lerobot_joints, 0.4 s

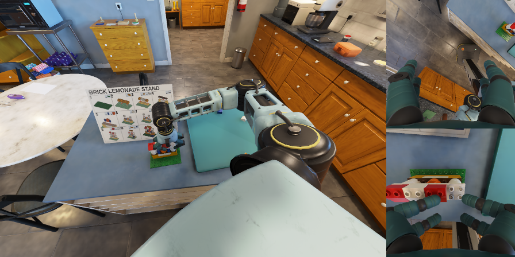R joints 66 51 -85 115 -110 83 5, 408 -168 106, 2 1 -100, -51 -86 -2, 30, tips 18 -22 108, 19 24 109, -19 24 109, -19 -23 109. L joints 2 136 27 86 139 -113 108, 354 355 564, 0 0 -100, 0 -100 0, 112, tips 19 66 131, 19 -66 131, -19 -66 131, -19 66 131. Torso joints 803. Base. Head -41 52. Camera 107 -48 645, 46 -40 -79, -66 -75 0
{"right_j1.pos": 66.3, "right_j2.pos": 51.0, "right_j3.pos": -84.8, "right_j4.pos": 115.2, "right_j5.pos": -109.8, "right_j6.pos": 83.5, "right_j7.pos": 5.4, "right_grip.pos": 26, "right_thumb_x.pos": 18.3, "right_thumb_y.pos": -21.9, "right_thumb_z.pos": 107.5, "right_index_x.pos": 18.6, "right_index_y.pos": 23.9, "right_index_z.pos": 109.2, "right_middle_x.pos": -18.6, "right_middle_y.pos": 23.6, "right_middle_z.pos": 109.0, "right_ring_x.pos": -18.6, "right_ring_y.pos": -23.3, "right_ring_z.pos": 108.8, "left_j1.pos": 1.7, "left_j2.pos": 135.7, "left_j3.pos": 27.2, "left_j4.pos": 86.1, "left_j5.pos": 138.7, "left_j6.pos": -113.2, "left_j7.pos": 107.7, "left_grip.pos": 100, "left_thumb_x.pos": 18.6, "left_thumb_y.pos": 66.1, "left_thumb_z.pos": 131.1, "left_index_x.pos": 18.6, "left_index_y.pos": -66.1, "left_index_z.pos": 131.0, "left_middle_x.pos": -18.6, "left_middle_y.pos": -66.1, "left_middle_z.pos": 131.0, "left_ring_x.pos": -18.6, "left_ring_y.pos": 66.1, "left_ring_z.pos": 131.1, "t1.pos": 802.5, "forward.pos": 0.0, "left.pos": 0.0, "turn_left.pos": 0.0, "pan.pos": -41.4, "tilt.pos": 52.4}

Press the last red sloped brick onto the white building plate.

{"right_j1.pos": 67.9, "right_j2.pos": 54.5, "right_j3.pos": -82.6, "right_j4.pos": 118.6, "right_j5.pos": -106.3, "right_j6.pos": 86.7, "right_j7.pos": 9.5, "right_grip.pos": 28, "right_thumb_x.pos": 18.3, "right_thumb_y.pos": -24.9, "right_thumb_z.pos": 111.6, "right_index_x.pos": 18.6, "right_index_y.pos": 23.5, "right_index_z.pos": 109.3, "right_middle_x.pos": -18.6, "right_middle_y.pos": 23.6, "right_middle_z.pos": 109.2, "right_ring_x.pos": -18.6, "right_ring_y.pos": -23.4, "right_ring_z.pos": 108.8, "left_j1.pos": 2.0, "left_j2.pos": 135.6, "left_j3.pos": 27.2, "left_j4.pos": 86.3, "left_j5.pos": 138.7, "left_j6.pos": -113.3, "left_j7.pos": 107.8, "left_grip.pos": 100, "left_thumb_x.pos": 18.6, "left_thumb_y.pos": 66.1, "left_thumb_z.pos": 131.1, "left_index_x.pos": 18.6, "left_index_y.pos": -66.1, "left_index_z.pos": 131.0, "left_middle_x.pos": -18.6, "left_middle_y.pos": -66.1, "left_middle_z.pos": 131.0, "left_ring_x.pos": -18.6, "left_ring_y.pos": 66.1, "left_ring_z.pos": 131.1, "t1.pos": 802.5, "forward.pos": 0.0, "left.pos": -0.1, "turn_left.pos": 0.0, "pan.pos": -41.2, "tilt.pos": 52.4}
